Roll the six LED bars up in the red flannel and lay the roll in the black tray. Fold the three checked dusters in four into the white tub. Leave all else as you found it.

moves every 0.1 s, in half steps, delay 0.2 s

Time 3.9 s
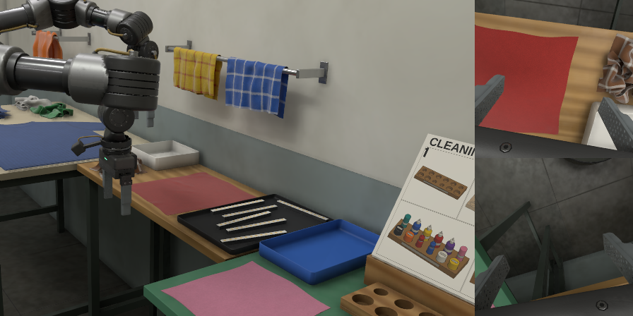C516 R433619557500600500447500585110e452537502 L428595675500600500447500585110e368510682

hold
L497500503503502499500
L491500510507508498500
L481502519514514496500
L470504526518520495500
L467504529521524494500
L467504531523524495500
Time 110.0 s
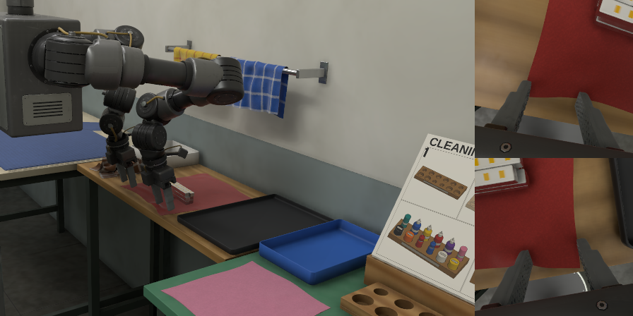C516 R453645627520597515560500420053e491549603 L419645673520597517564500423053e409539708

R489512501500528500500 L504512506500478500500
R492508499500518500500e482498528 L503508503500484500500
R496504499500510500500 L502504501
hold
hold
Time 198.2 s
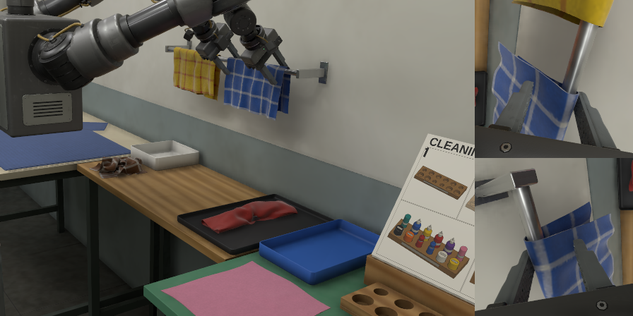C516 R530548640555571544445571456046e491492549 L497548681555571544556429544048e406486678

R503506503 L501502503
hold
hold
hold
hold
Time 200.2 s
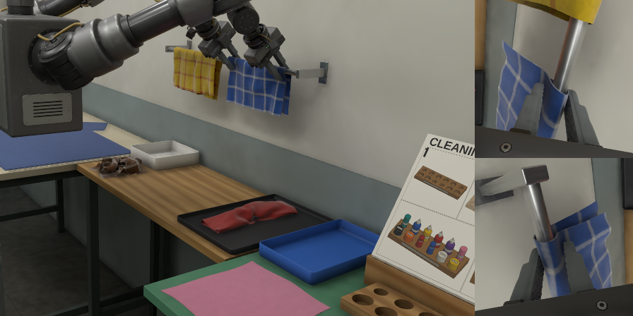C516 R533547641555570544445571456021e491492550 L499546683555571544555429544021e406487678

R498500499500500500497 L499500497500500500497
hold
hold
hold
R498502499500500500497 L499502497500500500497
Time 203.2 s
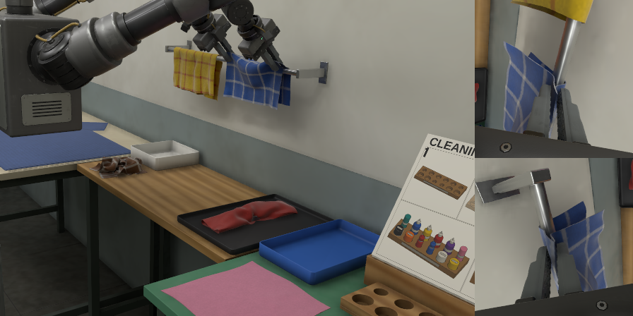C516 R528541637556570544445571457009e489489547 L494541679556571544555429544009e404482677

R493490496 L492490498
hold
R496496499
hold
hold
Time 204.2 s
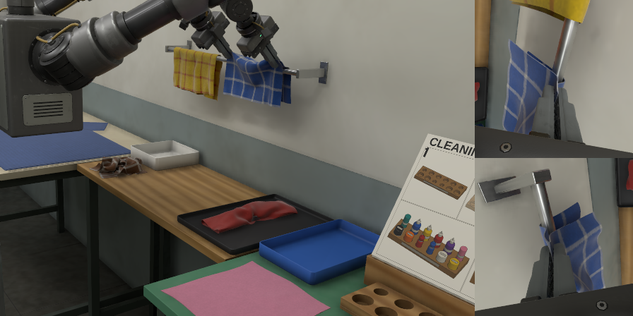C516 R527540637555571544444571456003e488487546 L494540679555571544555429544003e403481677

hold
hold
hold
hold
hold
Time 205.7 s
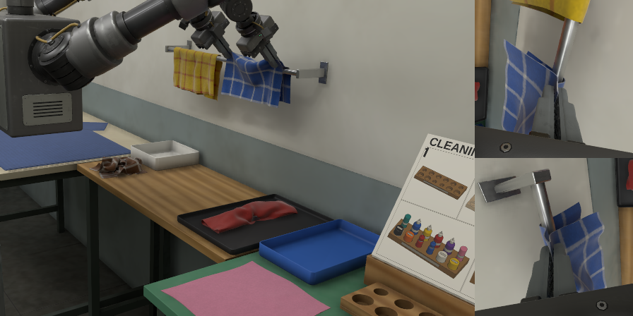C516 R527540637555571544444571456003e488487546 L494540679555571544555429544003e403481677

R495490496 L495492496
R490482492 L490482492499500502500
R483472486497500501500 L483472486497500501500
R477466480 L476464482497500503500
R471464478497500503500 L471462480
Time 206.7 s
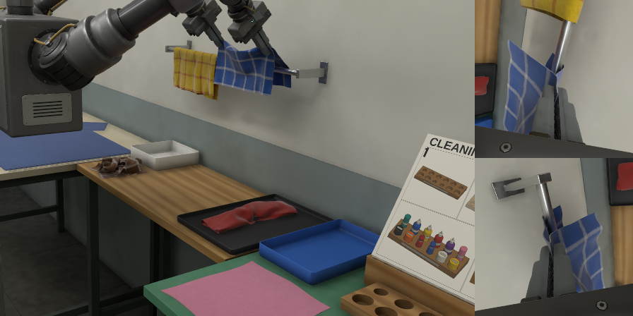C516 R518530630553573542442568455003e483482541 L485530672553574541558433546003e397474675

R447500464493500508500 L445500463493500508500e466462481
R441502462492500510500 L442502460493500508500e461458477
R442504464492500510500 L442504464493500508500e462462481
R449506469493500508500 L449506471492500510500e471472491
R461510483493500508500 L461508485493500508500
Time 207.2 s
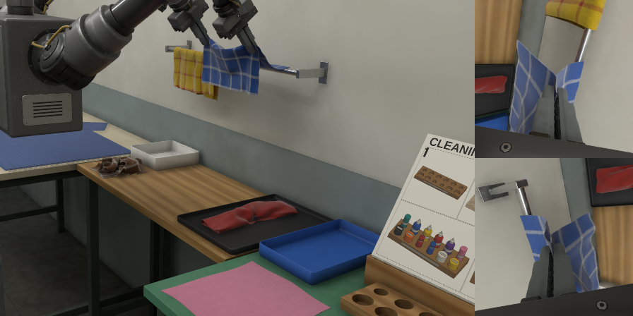C516 R507530622549578539439563452003e478477535 L474530664549578539561437549003e389465671

R473514498 L473514498496500507500
R482526515496500505500 L483526513
R483540526 L484540524
R481558534 L481558534497500501500
R474572540 L475572538
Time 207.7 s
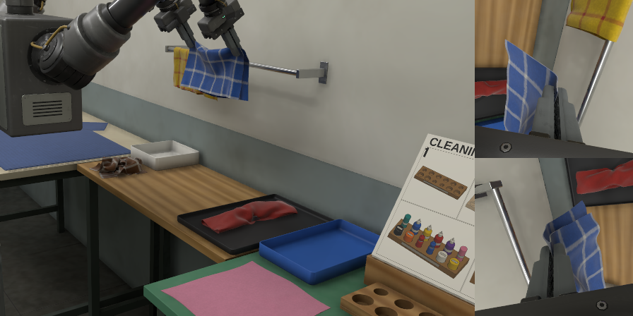C516 R500534621545582536436558449003e478475537 L466534663545582536564442551003e387463675

R473582546 L473584546
R471590550e522512581 L472592548e515530551
R473596550e521516591 L471598550
R471602550 L471600550
R472600548 L471598550
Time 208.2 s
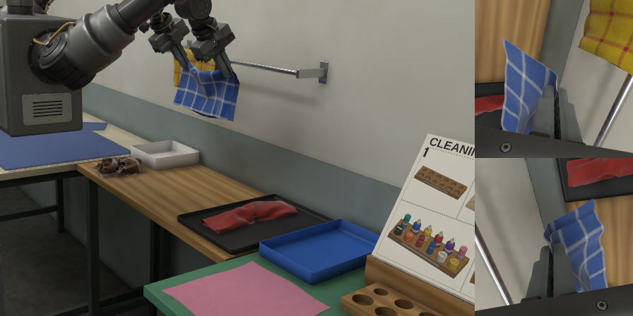C516 R494552631545582535436557449003e483478555 L460553673545582535564443551003e390470688

R474596546 L474596548
R479588544 L479590544
R485582539 L484582537
R489574534e508544572 L489572534
R492570531 L491570533
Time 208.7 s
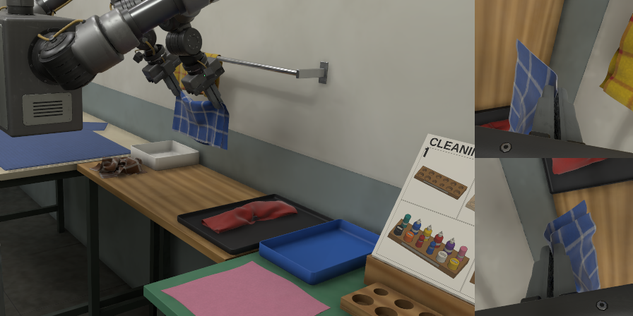C516 R488576642545582535436557449003e488488578 L455576684545582535564443551003e396482699

R496566532 L495566534
R501564536e514564547 L499566535
R505564537 L505564537
R507564536 L507562536
R510562535 L510560535
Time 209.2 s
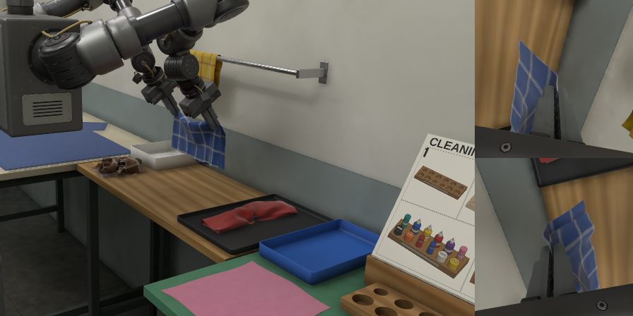C516 R487592650545582535436557449003e490502591 L453592692545582535564443551003e399495707

R510560535 L509560537
R514558536 L513560538
R516556535 L514556534
R514544528 L514544528
R509530518 L509530518e501538515
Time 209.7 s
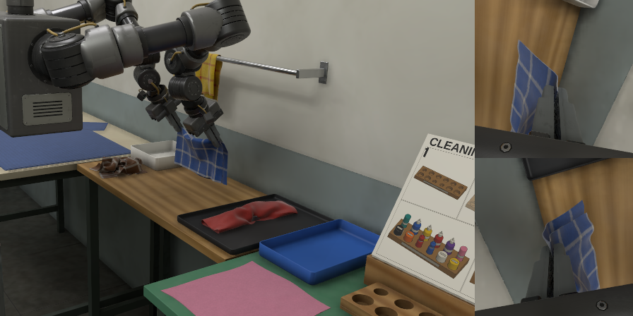C516 R490607659545582535436557449003e492516598 L456607701545582535564443551003e401508714

R504512508 L506514508
hold
hold
hold
R500500500
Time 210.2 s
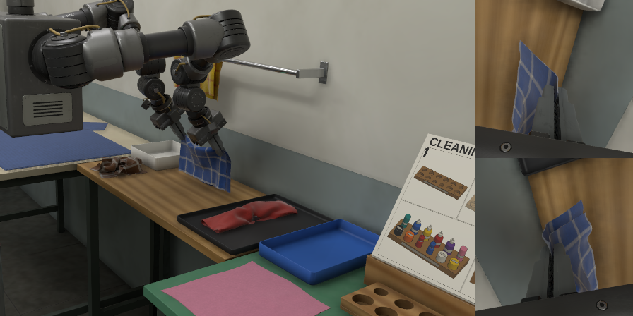C516 R492612662545582535436557449003e492519599 L458612704545582535564443551003e400513717

hold
hold
hold
hold
hold
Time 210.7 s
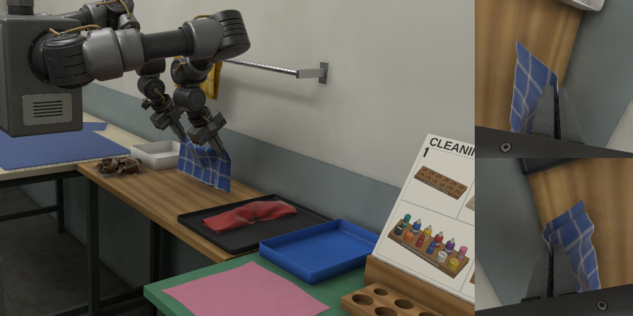C516 R492612662545582535436557449003e492519599 L458612704545582535564443551003e400513717

hold
hold
hold
hold
hold
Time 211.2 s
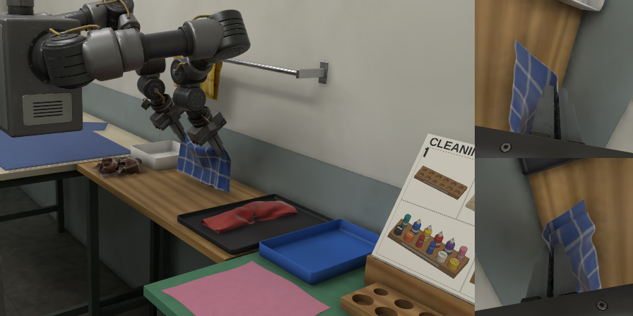C516 R492612662545582535436557449003e492519599 L458612704545582535564443551003e400513717

hold
hold
hold
R507504504 L504504506
R514510509 L511510512
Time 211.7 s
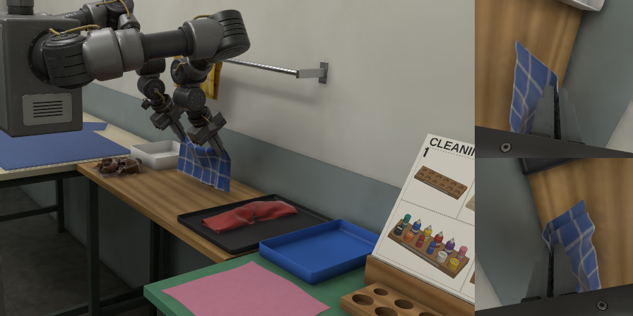C516 R492612662545582535436557449003e492519599 L458612704545582535564443551003e400513717

R519518513e501512503 L517516520
R519522513 L518520521503498499500e498528512
R513522511 L513522517e500538513
R507522504 L504524508e498538514
R495522496 L494522498500500500500e499528508
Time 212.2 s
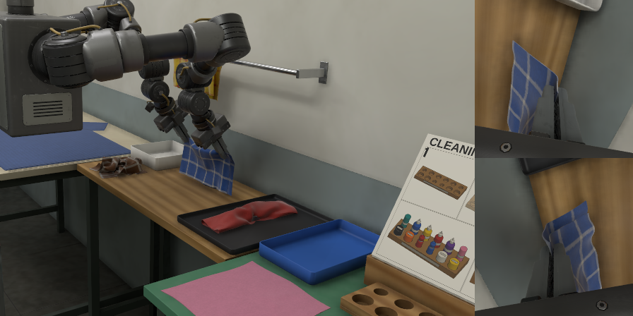C516 R495616665545582535436557449003e493522599 L461616708545582536564442551003e400518719

R487522487 L487522489
R478522482 L480522483
R477522480 L475522479
R475524481501500498500 L475522479
R478522482 L478522482501500498500
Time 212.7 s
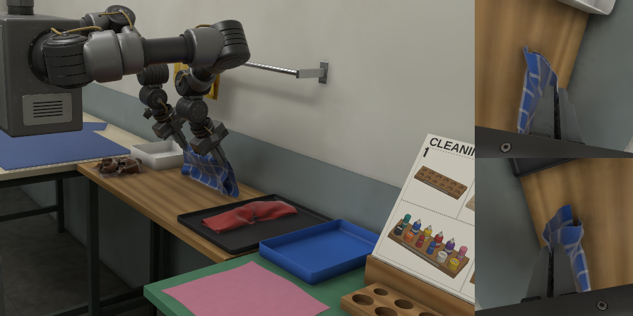C516 R492622662545582535436557449003e493526600 L458622706545582536564442551003e401524719

R478524484 L478524482
R480522485501500498500 L480524485503500499500
R478524484 L480524485
R480522483503500499500 L480524483
R480524483 L478524482501500498500e503530497
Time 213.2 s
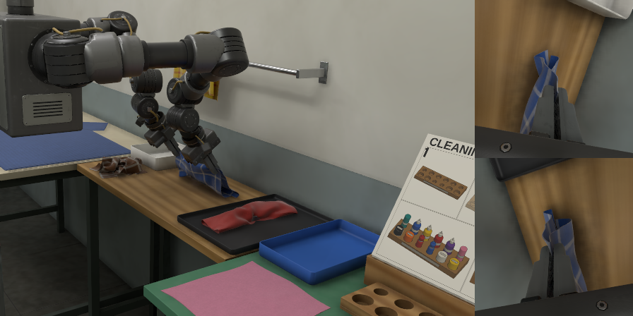C516 R487627659546581536437559450003e492531602 L453627702546581537563441550003e403528718

R480522483501500498500e499530504 L478522482e501538503
R478522484501500498500e500538500 L478522484501500498500e500540500
R478524484e500540500 L480522485e506528494
R480524483503500499500e497530503 L480522483503500499500
R480522483503500497500e492526512 L480522483503500497500
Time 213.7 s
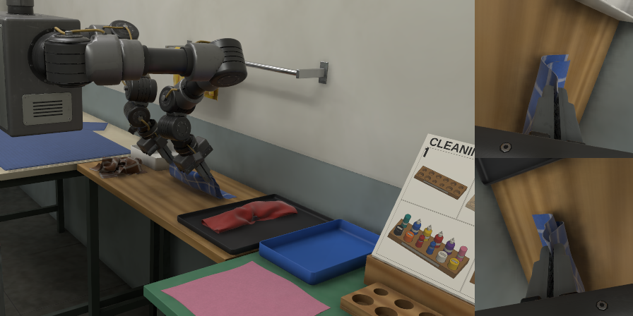C516 R482633655547580537437560450003e492539603 L448633698547580537563440550003e404536717

R478522482 L478524484
R478522484501500496500 L478524484
R480522485501500496500 L478522484503500499500
R478522482501500496500 L478522482503500497500e519518466
R478522482 L479522481503500497500e521518463
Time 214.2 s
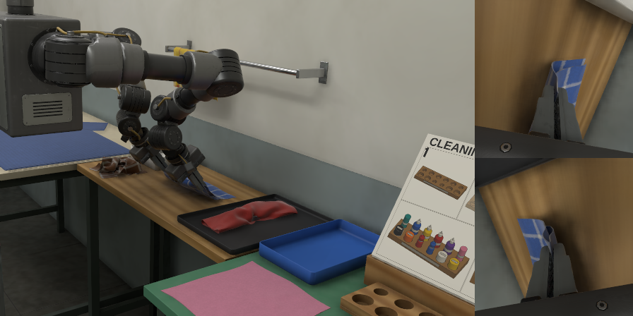C516 R477638651549578538439562451003e490545606 L443638694548579539562438549003e406542713

R478522482503500497500e479520531 L479520481
R478520482e476516534 L478520482501498498500
R476518484e474518534 L478518484
R475518481501500498500e472518539 L476518484503500499500
R477516480e464510547 L476516482
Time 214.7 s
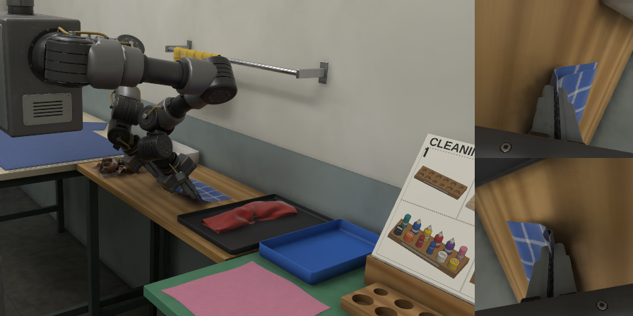C516 R472643647550577540440564452003e485550612 L438643690550577540560436548003e410547706

R482512484e467498544 L480512483e514516471
R489506490e474496534 L485508487e512504475
R493502496e487496521 Le509498484
Re492500510 L498502499
hold
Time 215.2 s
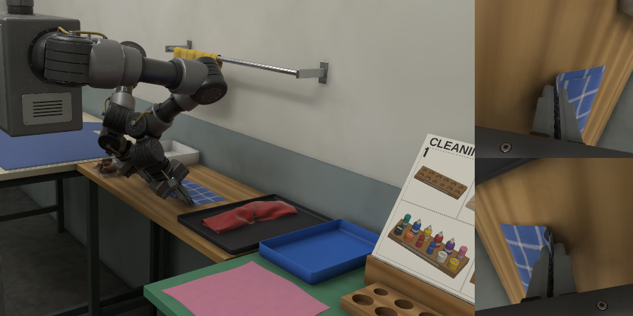C516 R468646643551576540440565453003e478551621 L434646686550576541560435547003e412550700

hold
hold
R500500500500500500505 L500498500498500499504
R500498500500500500511 L500496500498500499511
R500496500499500502500 L500494500
R498496499 L499494497498500499510
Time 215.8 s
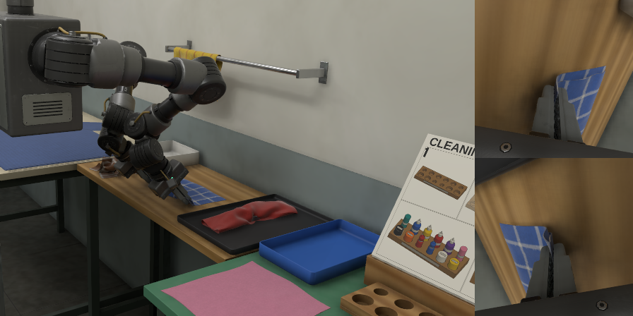C516 R468646643551576540440565453011e478551621 L434646687550576540560435548003e412550700

R497494497497500501500 L496494494497500501500
R492494493497498503504 L492496493497500503500
R487494489e492490512 L486496491
R485494487497500503504e485486520 L485496489497500503507
R485492489494500506500e492478510 L485490487496500507500
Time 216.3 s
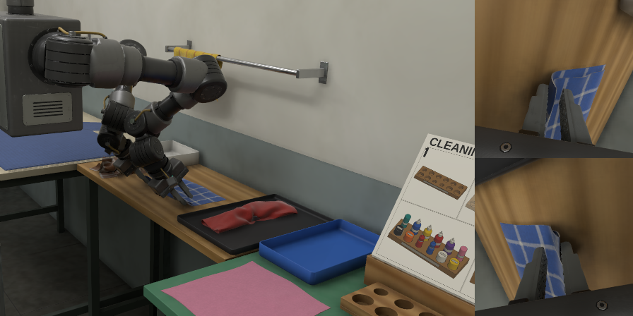C516 R467645642549578539439563451018e479549621 L433645686550578539560437549015e412549700

R487484489492502510506 L487484489492500510505e497472516
R490474491489502513500 L488472492489500513500e495446522
R490464492489500515500 L492464493489502515503e495426522
R491464495490498511500 L494464494490502511500e496434520
R492470498493498508500 L496470494493500508500
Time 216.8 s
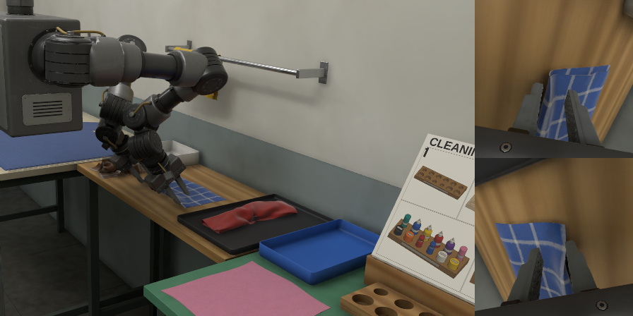C516 R464641640544583534435556448028e481541619 L430641683544583535565444552030e412540703

R496484499496500505500 L497484497496500505500
R500494500499500504503
R500500500 L500500500
hold
hold
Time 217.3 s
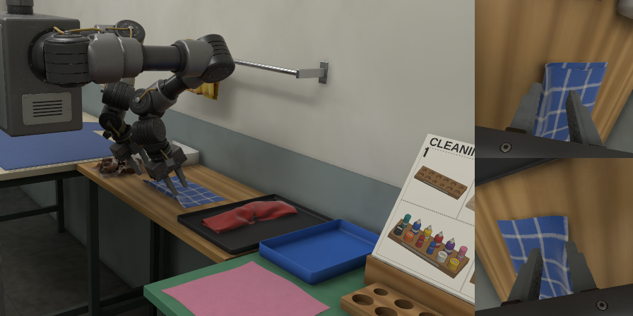C516 R463636639539587531432550445030e484536616 L429636683539587531568450554030e411534705

hold
hold
hold
R502498501499496497500 L509500505499506504500
R501498503495490496503 L517498512500512506504
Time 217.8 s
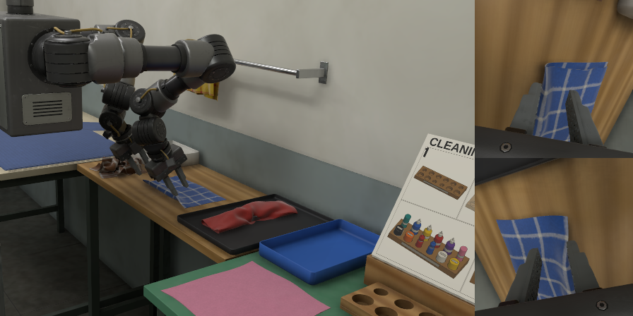C516 R463636639539587531432550445031e484536616 L429636683539587531568450554030e411534705

R500496506492482493500 L529496520501520511500
R499496508488476492506 L536498524501526515507
R499496510486472491500 L543496524501530517500
R497496510486472491503 L544496521501532515500
R496498511486472491500 L543496518501532515500
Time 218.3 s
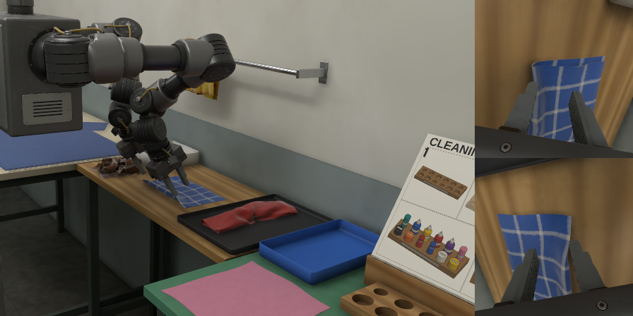C516 R463636640539587531442549434037e484535616 L435636686536590526579456543037e405532715

R496498511488470492503 L541496516501532517506
R496498513488470492500 L541498516501532517500
R496498513488472492503 L540498513501532517500
R495498515486472491500 L537498510503530516500e506484489
R495498515486472491500 L535498509503530516505
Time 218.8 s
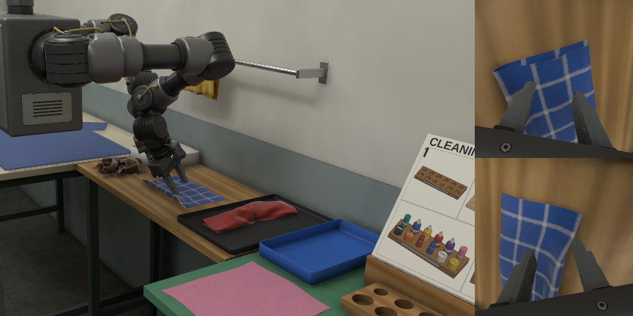C516 R462635643538588530464544418046e483534617 L445635690529594518592468520043e402529719

R493500515486472491500 L534498507501530515500e511498485
R493500515489472490505 L532498504501532517500e506514494
R494500517489472490500 L529500501501532515500
R494500519487472489500e484494516 L528502499501532515504
R491500522487470489500e481490521 L529500495503532511500
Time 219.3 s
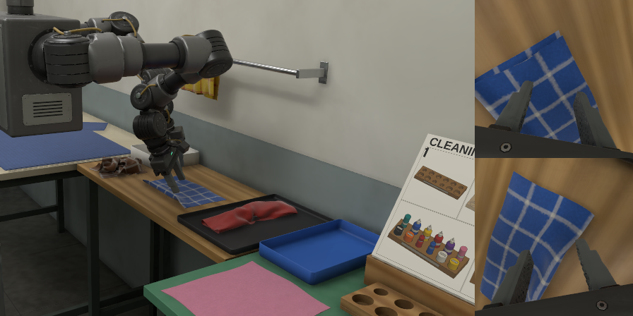C516 R461635647537588530488536408051e481533620 L453635692519597513598481495048e405529715

R488500523487470489504 L531500489501534509500e516508476
R487500527489470490500 L532502485500534506500
R486504531489470490500 L533506483500534506504
R484504535487470487500 L535506482500534506500
R484504535487470487503 L537506478500534506500e520516464
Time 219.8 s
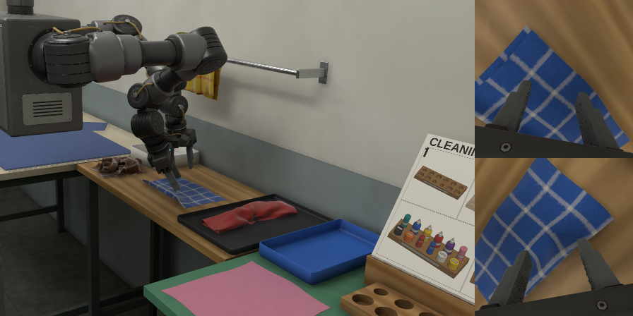C516 R459635653538588529514526404055e476532625 L460635690514599510594490468056e409531709

R483504534487470487500 L535508478500534506500
R485506533489470490500 L532508479500534506503e516532463
R486506531489470490500 L531508483502534507500e516534465
R487508527489470488504e485512514 L527510481502534507500e515536467
R489508522487470487500e487516515 L521512486500534506500e515528467
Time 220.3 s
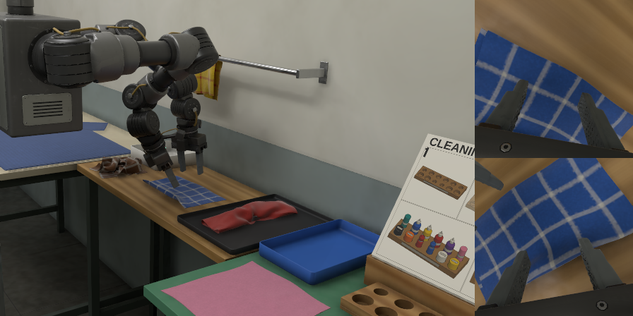C516 R455636661539587530539513409058e470533631 L469637685510599506582495443059e413536700

R490510518489470490500e491512510 L516512488500534506503e514526469
R494510511490476491500e497512503 L509514492500528506500e508522475
R498516506494482494500e503524497 L504518495501518504500e506526481
R499520502e509536490 L503522499499510502500e501528490
R500528500e508540490 L500528500
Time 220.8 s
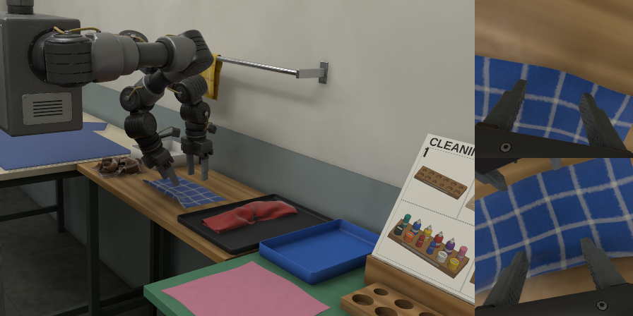C516 R453639665540587531560501420062e468537633 L473640682506600504564499423062e416542694

R501526498 L499526502
R500520500 L498520499
hold
hold
hold
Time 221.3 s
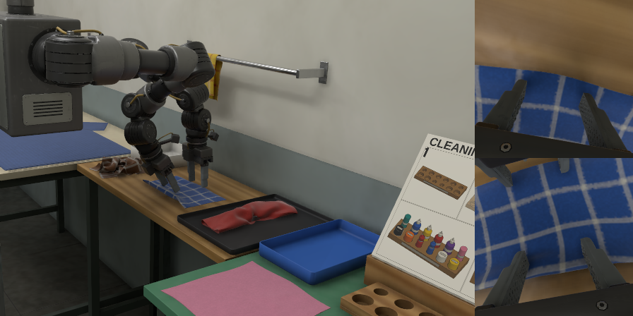C516 R453644666539586531562500421062e470543631 L473646682505600504562499422062e416547692

R498502499 L500502500
R496504499 L502504501502500501500
R496508501 L500506500
R496510501 L500508500
R496508501500498500500 L500506500
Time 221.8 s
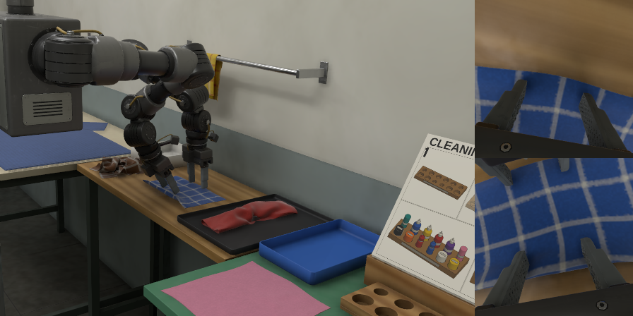C516 R453645665539587531562500421062e469544631 L473646682505600504562500422062e416548691

R496506501 L501506498
hold
hold
hold
hold
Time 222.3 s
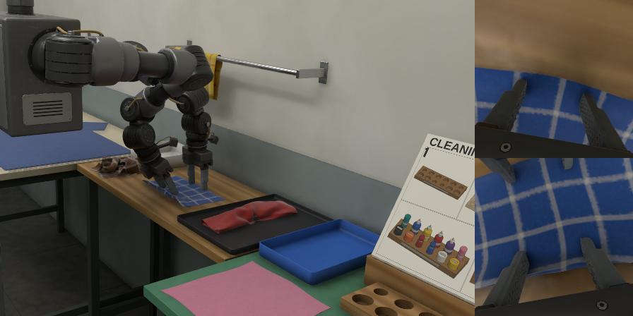C516 R452646666539587531562500422062e469545632 L473648682505600504562500422062e416549691

R500502500 L499502502
R502504501 L499504502
L500508500
R502504501 L502508501
R501504503 L500508500
hold
R502506501
